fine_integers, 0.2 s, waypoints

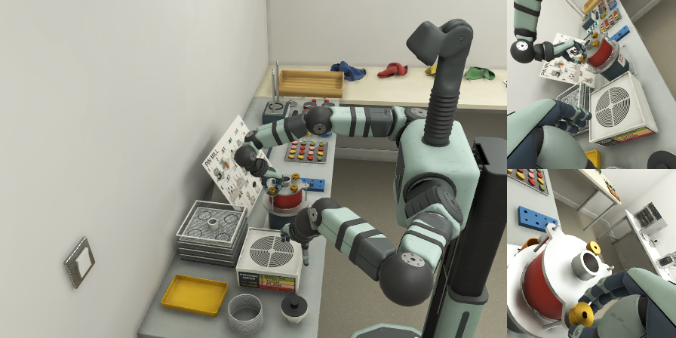R 521 -163 215, -1 -1 -100, -81 -59 1, 18, tips 12 22 104, 20 54 106, 5 52 105, -8 36 47. L 386 202 294, 0 0 -100, -50 87 0, 81, tips 13 11 103, 18 -89 104, 3 -90 105, -11 -90 102. Base. Camera 290 1048 1118, 20 -81 -55, -98 -20 -5
52073,-16319,21490,27942,-14157,-101,1850,1165,2183,10409,2013,5362,10554,509,5223,10534,-826,3601,4690,38649,20161,29380,-8059,30350,9,8060,1293,1097,10311,1773,-8925,10418,295,-8989,10493,-1095,-9004,10182,0,0,0

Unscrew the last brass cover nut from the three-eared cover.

52179,-16318,21532,27851,-14417,-5,499,1159,2283,10408,2011,5261,10554,503,5122,10533,-824,3578,4707,38654,20194,29360,-8058,30351,19,8060,1301,1029,10334,1765,-8962,10394,300,-9009,10490,-1090,-9023,10177,7,9,5
